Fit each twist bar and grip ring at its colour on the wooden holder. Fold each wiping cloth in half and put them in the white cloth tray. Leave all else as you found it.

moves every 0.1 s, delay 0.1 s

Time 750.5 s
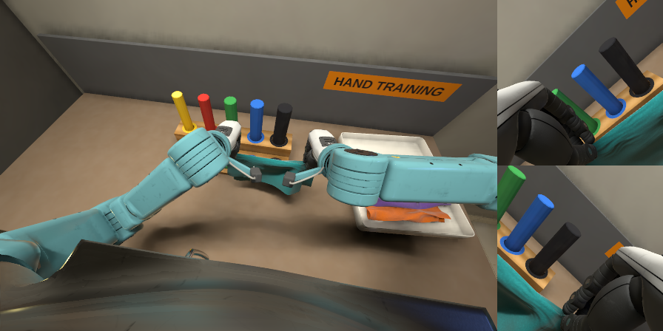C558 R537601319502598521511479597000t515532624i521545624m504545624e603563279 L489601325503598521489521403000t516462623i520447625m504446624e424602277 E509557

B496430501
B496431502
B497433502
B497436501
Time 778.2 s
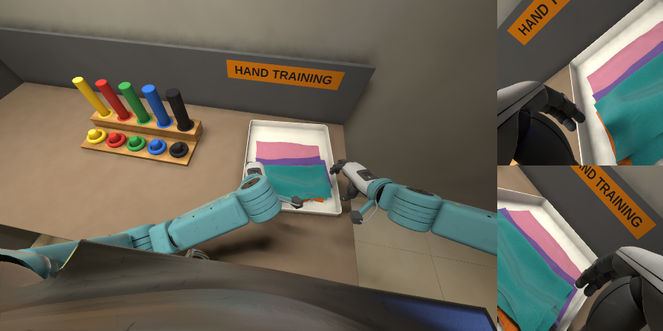C558 R567629316497598519485481597068t515505625i521589626m504589626e629562243 L503630314499600507512507401068t515494624i522411625m504412626e441609264 E509557

R505488486498506499500 L485488492500505500500
R504489485498505500500 L485489491500504501500
R504490484498505500500 L485489490500504501500e483498501
R503490484498505500500 L485489490500504500500
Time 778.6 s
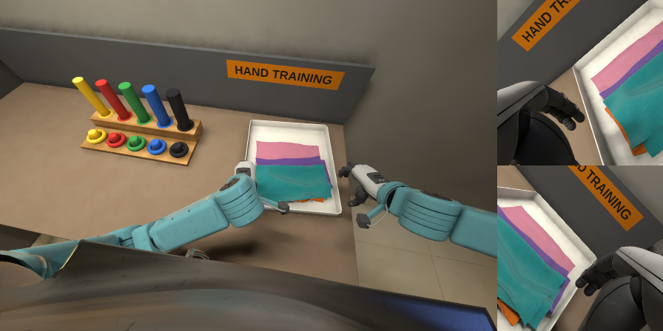C558 R569624310499599515493485599069t515505625i521589626m504589626e631559239 L497625310500600508504508400070t515496624i522411625m504411626e434609263 E509557

R503490484498505500500 L484489490500504500500
R504491484498505500500 L485490490500505500500
R505492485498505500500 L485490490500504500500
R503495491 L488492492500503500500
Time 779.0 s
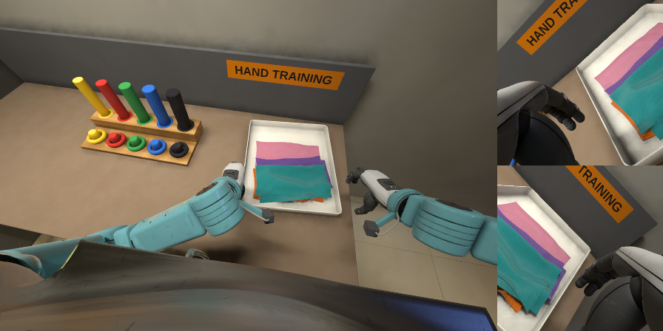C558 R571620303500599513501487599069t515505625i521589626m504589626e633556236 L491620306501600508498508400070t515496624i522411625m504411626e426608263 E509557

hold
hold
hold
L500500500
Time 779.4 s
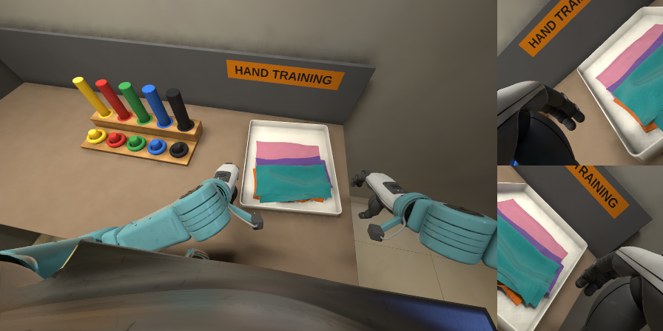C558 R572618300500599512503488599069t515505625i521589626m504589626e633554234 L488618304501600508495508400070t515496624i522411625m504411626e423607262 E509557

hold
hold
hold
hold
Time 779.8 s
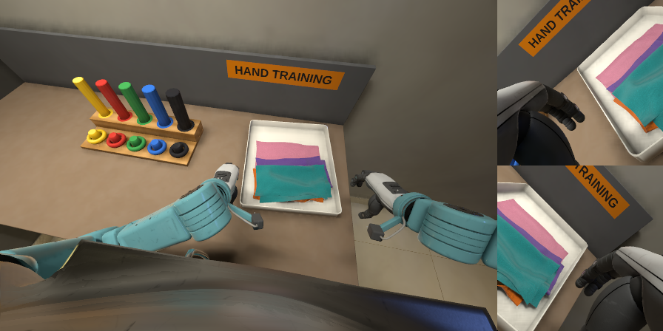C558 R572618300500599512503488599069t515505625i521589626m504589626e633554234 L488618304501600508495508400070t515496624i522411625m504411626e423607262 E509557

hold
hold
hold
hold
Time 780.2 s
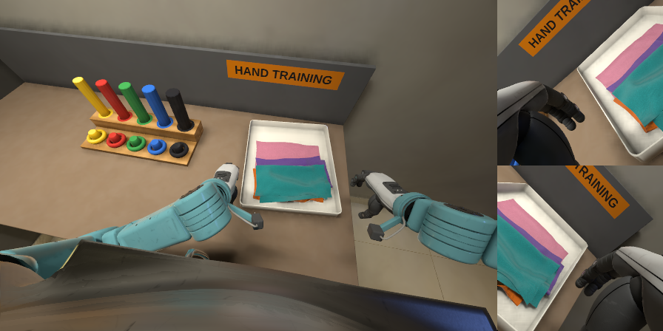C558 R572618300500599512503488599069t515505625i521589626m504589626e633554234 L488618304501600508495508400070t515496624i522411625m504411626e423607262 E509557

done
